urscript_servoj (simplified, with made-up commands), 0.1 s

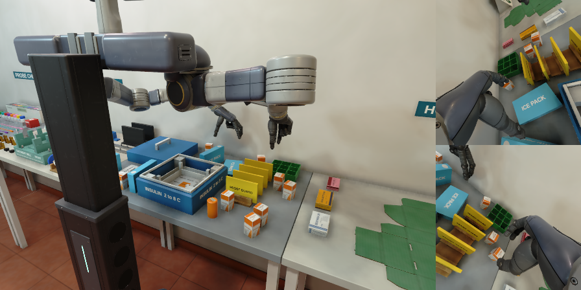R joints 104 99 -100 119 81 -42 20, 387 -389 250, -1 0 -100, 100 0 -1, 48, tips 15 15 124, 24 79 126, 6 79 125, -10 40 66, -21 39 59. L joints 1 69 -70 60 77 -61 -25, 542 -129 193, 0 0 -100, -25 97 0, 96, tips 15 12 123, 24 -106 124, 6 -106 125, -10 -40 66, -21 -39 60. Torso joints 708. Base. Camera -508 -584 589, 84 40 -36, 43 -90 0
right: servoj([1.8163, 1.7242, -1.7390, 2.0783, 1.4111, -0.7328, 0.3542])
right: rq_move(127)
right: set_thumb([0.015, 0.015, 0.124])
right: set_index([0.024, 0.079, 0.126])
right: set_middle([0.006, 0.079, 0.125])
right: set_ring([-0.010, 0.040, 0.066])
right: set_little([-0.021, 0.039, 0.059])
left: servoj([0.0259, 1.2103, -1.2273, 1.0398, 1.3475, -1.0692, -0.4439])
left: rq_move(0)
left: set_thumb([0.015, 0.012, 0.123])
left: set_index([0.024, -0.106, 0.124])
left: set_middle([0.006, -0.106, 0.125])
left: set_ring([-0.010, -0.040, 0.066])
left: set_little([-0.021, -0.039, 0.060])
set_torso([0.708])
set_base([0.000, 0.000, 0.0000])

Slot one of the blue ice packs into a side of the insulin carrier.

right: servoj([1.8216, 1.7282, -1.7356, 2.0899, 1.4062, -0.7334, 0.3627])
right: rq_move(126)
left: servoj([0.0370, 1.2076, -1.2293, 1.0570, 1.3437, -1.0696, -0.4376])
left: set_index([0.024, -0.105, 0.124])
set_base([0.016, -0.004, -0.0451])
